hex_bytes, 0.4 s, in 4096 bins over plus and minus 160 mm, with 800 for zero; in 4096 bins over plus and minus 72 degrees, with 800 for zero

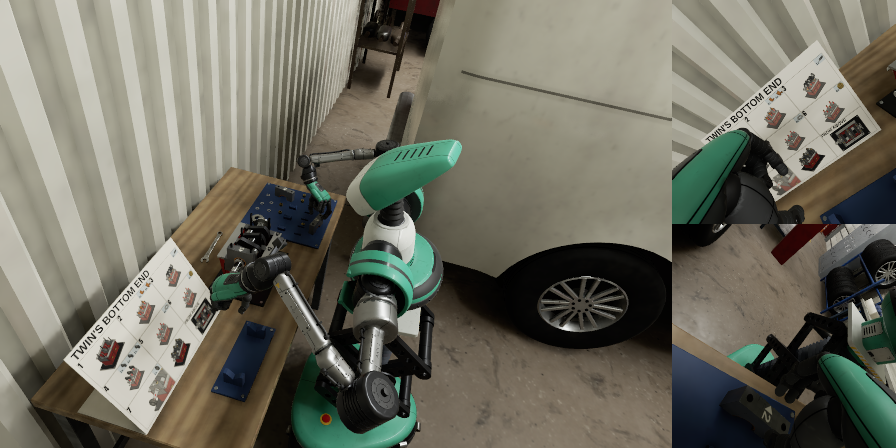R 74 1036 1306, -11 97 -22, 90 0 -43, 37, tips 15 21 124, 23 72 125, 6 73 125, -10 40 66, -21 39 60. L -140 830 645, 0 100 -1, 97 0 -24, 22, tips 15 -21 124, 15 -73 125, 6 -43 74, -10 -40 66, -21 -39 60. Base. Camera 1112, 9 63 77, 99 -14 0

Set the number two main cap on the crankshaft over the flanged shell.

8428069288008008009E5800800800800800800800800800800800800800800800800800800800800800C4B800800800800800800800800800800800800800800800800800800
